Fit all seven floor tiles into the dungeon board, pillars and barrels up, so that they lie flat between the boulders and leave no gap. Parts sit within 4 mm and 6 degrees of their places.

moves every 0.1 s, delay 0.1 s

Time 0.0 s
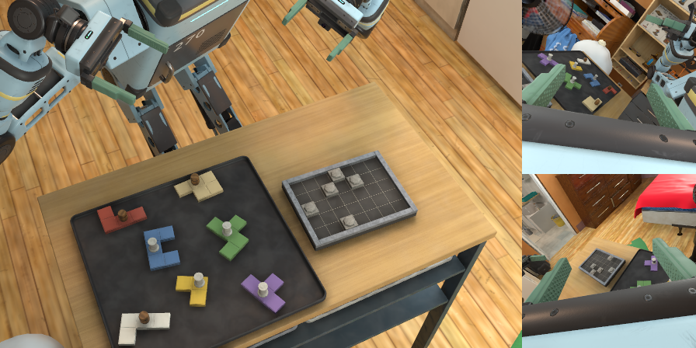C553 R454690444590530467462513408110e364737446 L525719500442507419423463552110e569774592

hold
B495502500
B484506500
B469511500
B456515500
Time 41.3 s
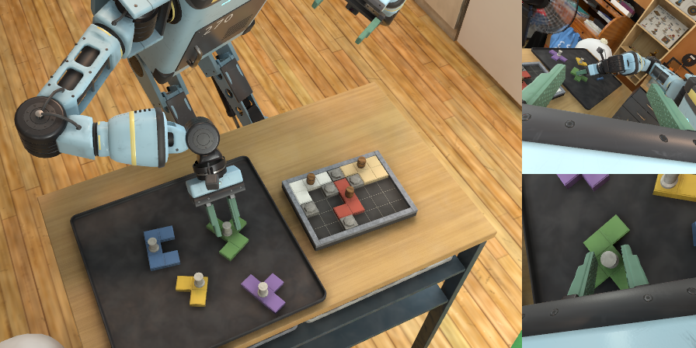C553 R484788427524581446409500459034e395732451 L541719514442507419423463552110e586774606

hold
hold
R500499500
R500492500
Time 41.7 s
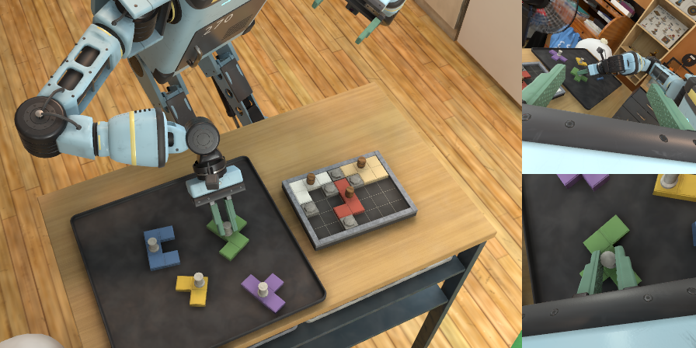C553 R484788427524581446409500459018e395732451 L541719514442507419423463552110e586774606

R500482500
R500472500
R500468501
R500474501
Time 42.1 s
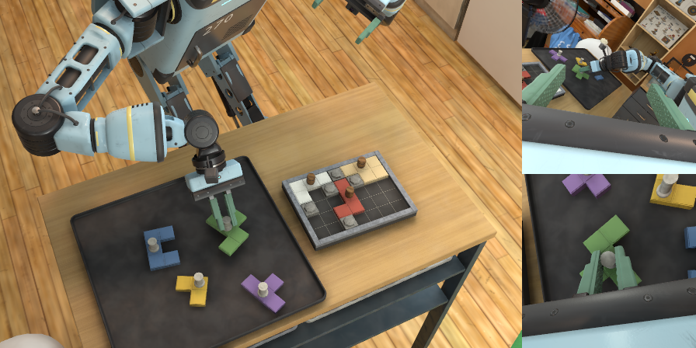C553 R484781427524581446409500459017e394730451 L541719514442507419423463552110e586774606

R500484500
R500492499
hold
R500500500
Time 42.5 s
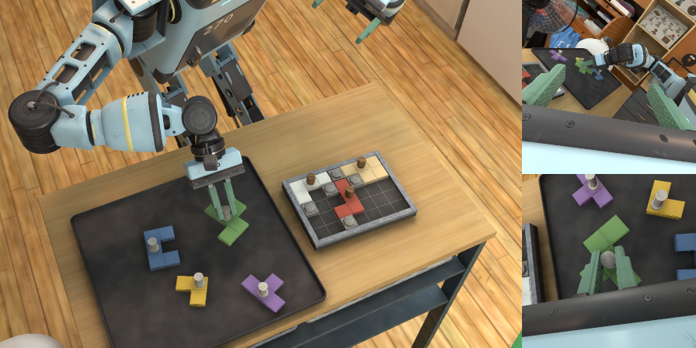C553 R484773427524581446409500459017e394728451 L541719514442507419423463552110e586774606

hold
R501500501
R509500502501502500500
R519499504500504500500
R532499507500506500500e541506484
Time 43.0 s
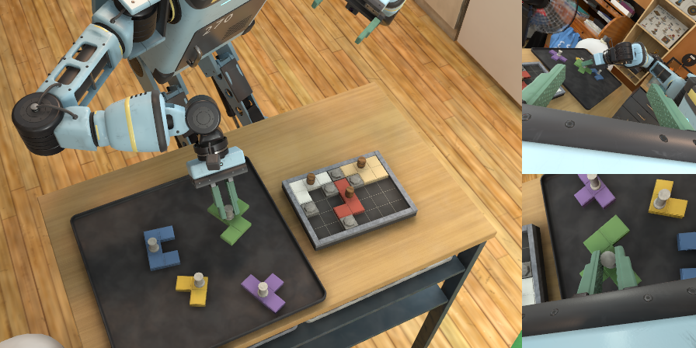C553 R487773428523581446408500461017e396729450 L541719514442507419423463552110e586774606

R542499510500508500500
R547498511500509500500
R548498511499509500500
R548498511499509500500
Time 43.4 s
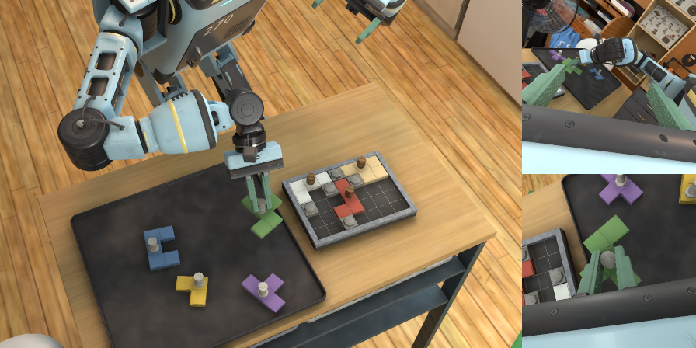C553 R505773432516581444404500472017e418732444 L541719514442507419423463552110e586774605

R547498512500509500500
R548498512500509499500e560494505
R547498511500509499500e557485508
R547497512500509500500e556481512
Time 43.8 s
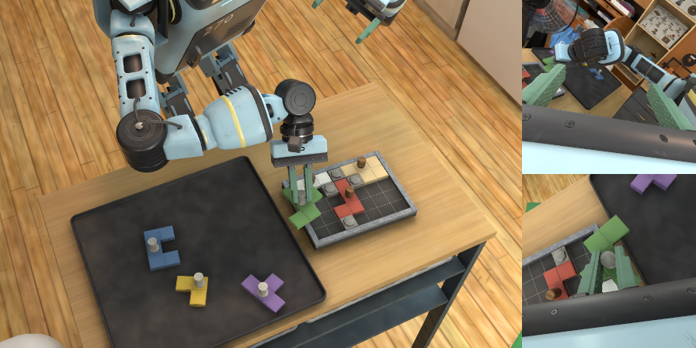C553 R526772437508581441401500486017e445734444 L541719514442507419423463552110e586774605

R547498512500509500500e555486517
R547498511499508499500
R547499511499508500500
R543502511500508500500
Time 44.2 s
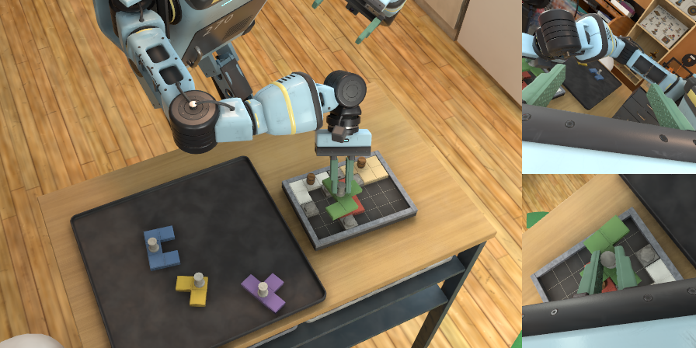C553 R546772442500580440400499499017e469728451 L541719514442507419423463552110e586775605

R537505510500507499500
R526506506500505499500
R515505503500503500500
R506503501
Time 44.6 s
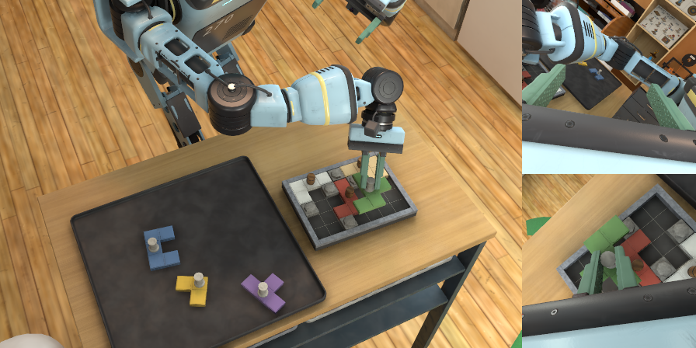C553 R560773446494580441400499509017e487728464 L541719514442507419423463552110e586775605

hold
hold
R500503500
R501506499
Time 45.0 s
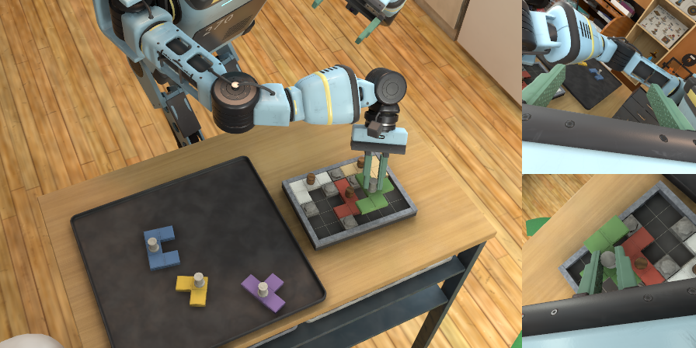C553 R561774446494580441400499510017e488729465 L541719514442507419423463552110e586775605

R500511499
R500515499499499500500
R500515499
R500512499
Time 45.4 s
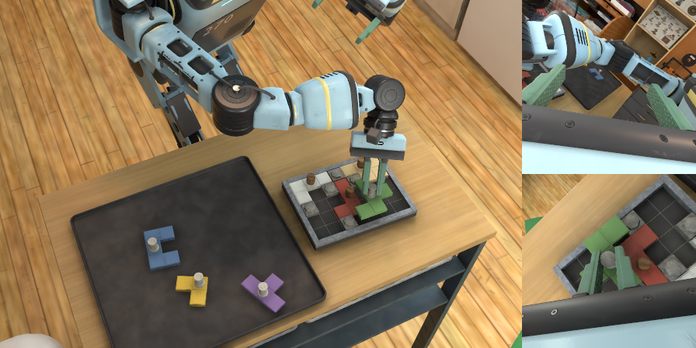C553 R561779446494580440400499509017e488731465 L541719514442507419423463552110e586775605

R500508500
R500505500
hold
R500501500
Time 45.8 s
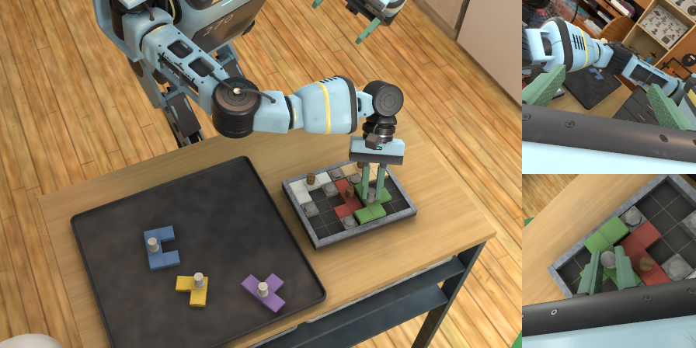C553 R561783446494580440400499509017e488733466 L541719514442507419423463552110e586775605

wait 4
R500500501
R500501501
R500501501500501500500
R500501500
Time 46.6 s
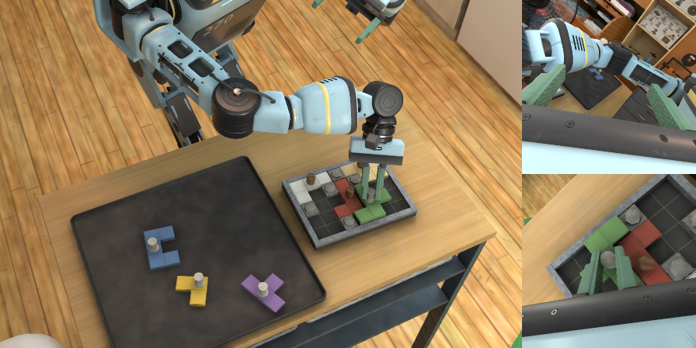C553 R561783446494580440400500509017e488733466 L541719514442507419423463552110e586775605

R500502500
R499503500
R499504500
R499504500
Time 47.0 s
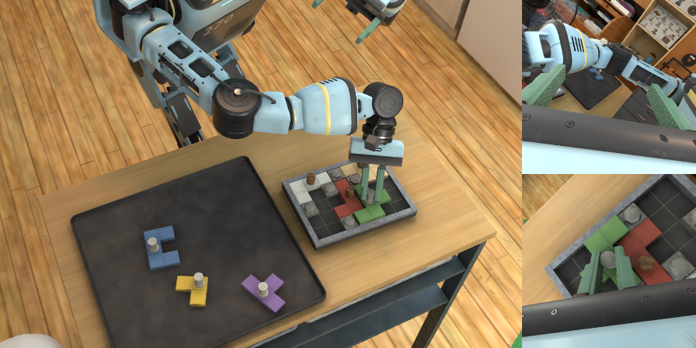C553 R561784446494580440400500510017e489734466 L541719514442507419423463552110e586775605

R499505500
R499504500
hold
hold
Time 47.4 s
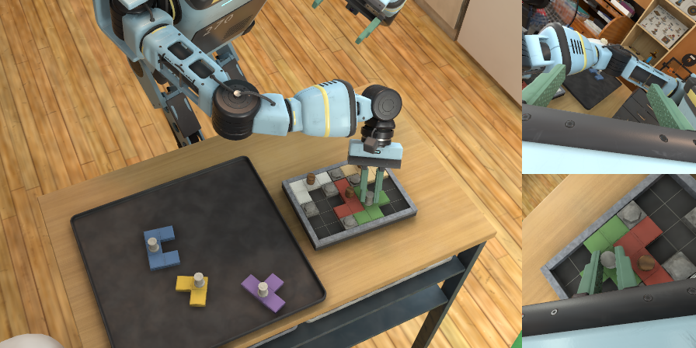C553 R561786446494580440400500510017e488735466 L541719514442507419423463552110e586775605

hold
R500501500500500500511
hold
R500500500
hold
R500498500
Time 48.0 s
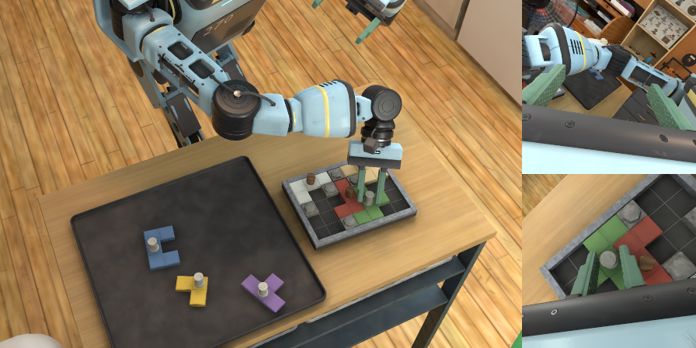C553 R561786446494580440400499510028e488735466 L541719514442507419423463552110e586775605

R500491500
R499482500
R497473498
R492469495500502500503
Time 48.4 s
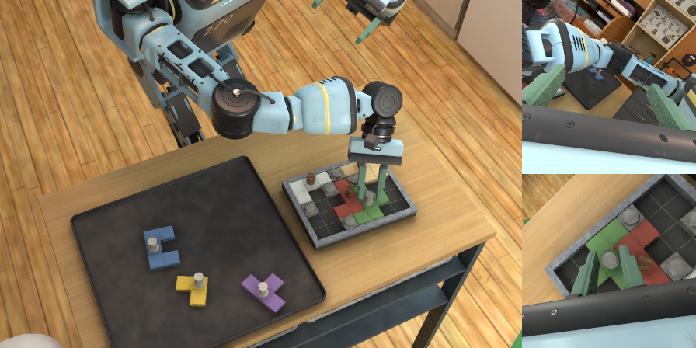C553 R561782446494580440400500510028e488733465 L541719514442507419423463552110e586775605

R477478488500507500500e484482485
R462490480500512500505e475484479
R455498475500515500500e471483478
R454502475501516500500e471482480
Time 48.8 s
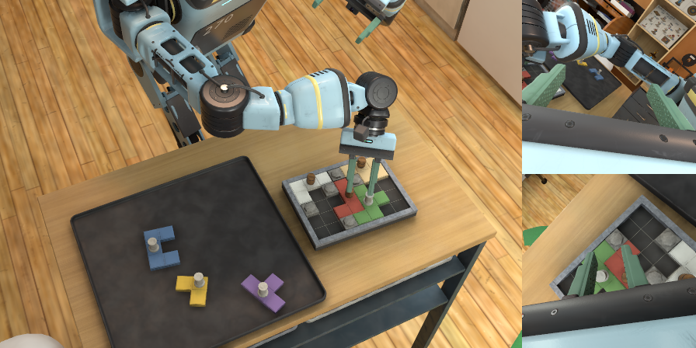C553 R551772441488580441402500519033e482726459 L541719514442507419423463552110e586774606

R454502476501515500500e471482482
R454502476500515500504e470483484
R454502476500515500500e470485486
R454503476500516500503e469492487
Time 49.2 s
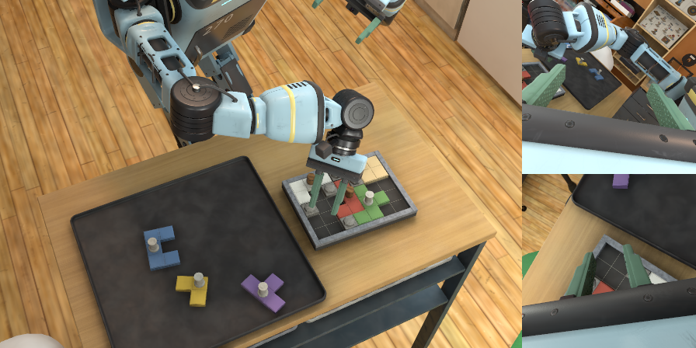C553 R531773430476580445409500541037e468718451 L541719514442507419423463552110e586774606

R454503476501516500500e471496489
R454503476501515500500e471499490
R454502476500515500500e469501491
R454504477500515501505
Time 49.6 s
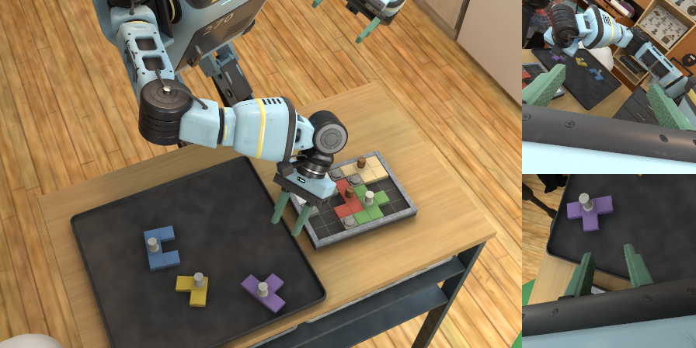C553 R511774419464580453421500561040e455715446 L541718514442507419423464552110e586774606

R455502476500515500500
R455503477500515500500
R455502477500515500500
R456502477500515500504
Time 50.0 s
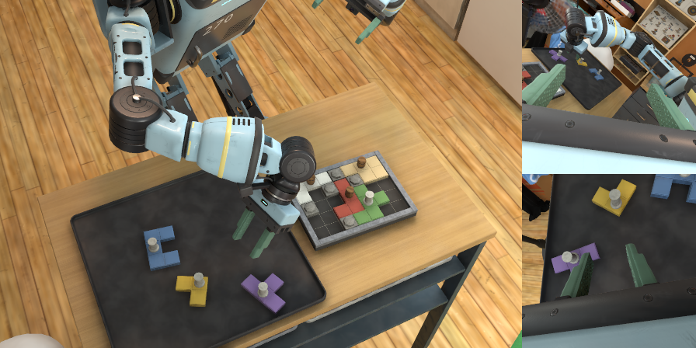C553 R491776408454580462437500577045e441717443 L541719514442507419423463552110e586774606

R458502479500514500500
R464502482500512501500
R475501487500509501500
R485501492500505500500
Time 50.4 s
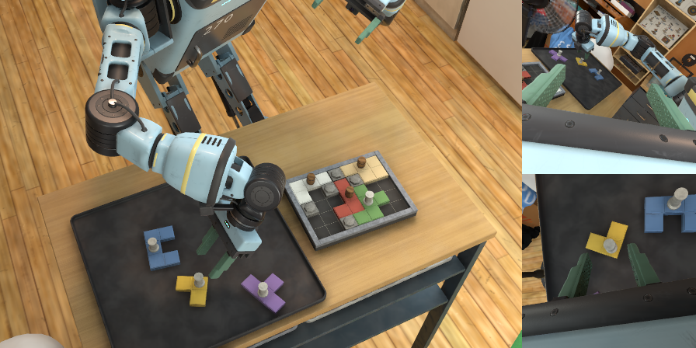C553 R473777399447580473454500589049e431719442 L541719514442507419423463552110e586774606

R493500496
hold
R500500500
hold
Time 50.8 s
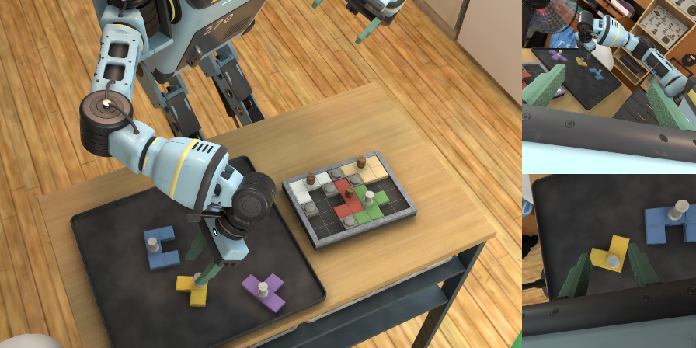C553 R469777397446580475458500591049e429719442 L541719514442507419423463552110e586774606

R500501500500500500491
R500507500
R500514500500501500486
R500520500
R500523500e504505500
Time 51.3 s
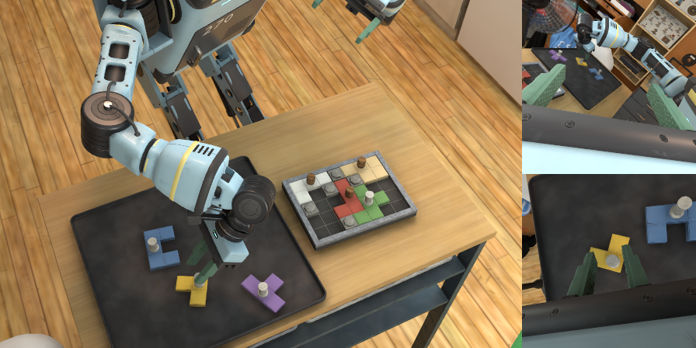C553 R469780397445580476459500591034e430720442 L541719514442507419423463552110e586774606

R500520500e503505500
R500512500
R500506500
hold
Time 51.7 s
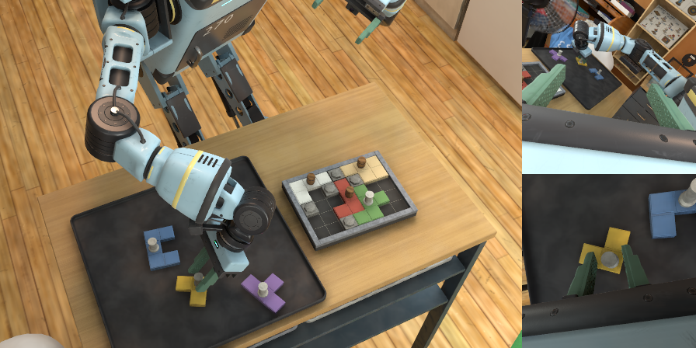C553 R469788397445580476459500591034e431723442 L541719514442507419423463552110e586775605

hold
R500500500500499500466
hold
hold
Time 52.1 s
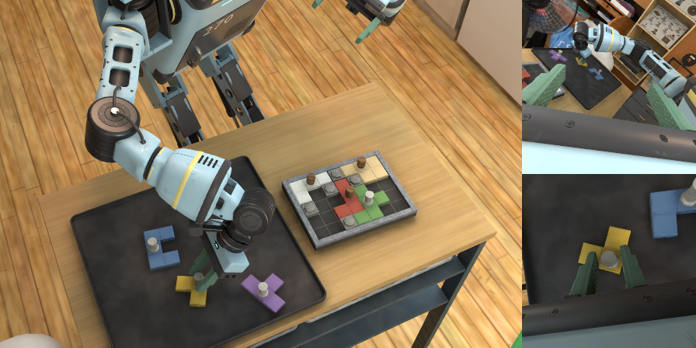C553 R469788397446580475458500591023e431723442 L541719514442507419423463552110e586775605

hold
R500499500
R500492500
R500482500
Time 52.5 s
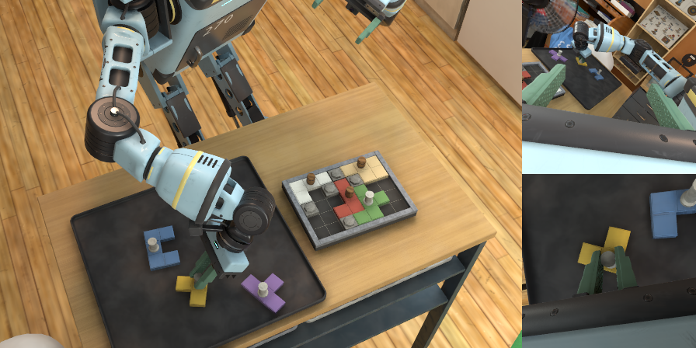C553 R469788397446580475458500591017e431723442 L541719514442507419423463552110e586775605

R500473500
R500468501
R500474501
R500484500
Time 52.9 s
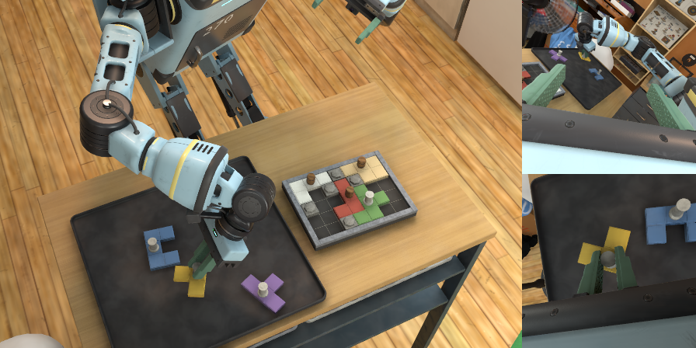C553 R469776397446580475458500591017e429719442 L541719514442507419423463552110e586775605

R500493500
hold
hold
hold
R502500500500497500500
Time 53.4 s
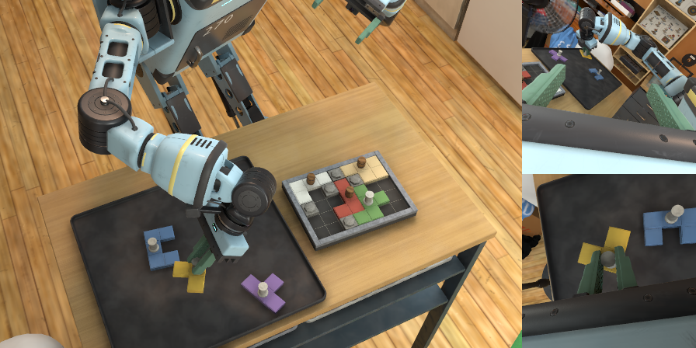C553 R469773397446580475458500591017e429717442 L541719514442507419423463552110e586775605

R505500501500492500500
R509499501500487500500
R512499502500483500500
R512499502500481500500
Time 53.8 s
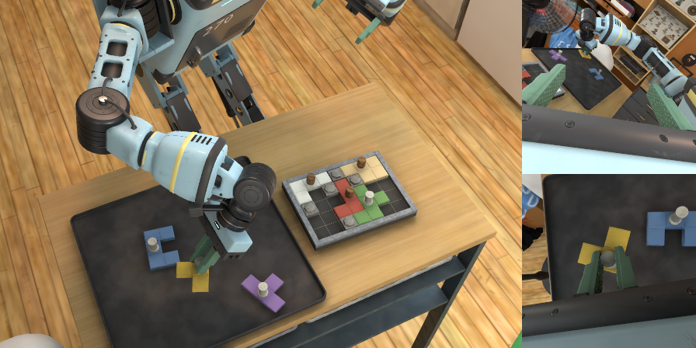C553 R471773397449580469448500586017e428717442 L541719514442507419423463552110e586775605

R512500502499481500500
R513500503500481500500e493494501
R514500503500481500500
R514499503500481500500
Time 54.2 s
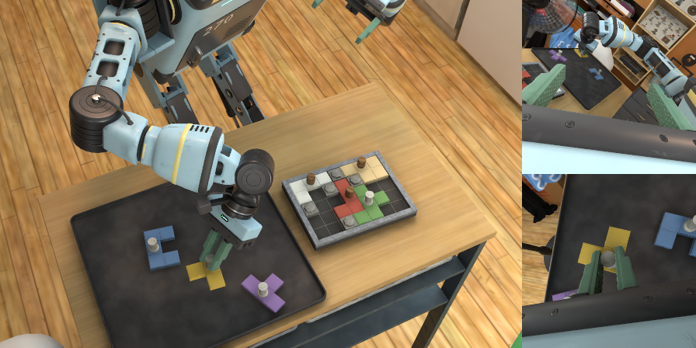C553 R477773398460580456426500567017e425716442 L541719514442507419423463552110e586775605

R513500503500481500500
R514499503500481500500
R514499504500481500500
R514499504500481500500
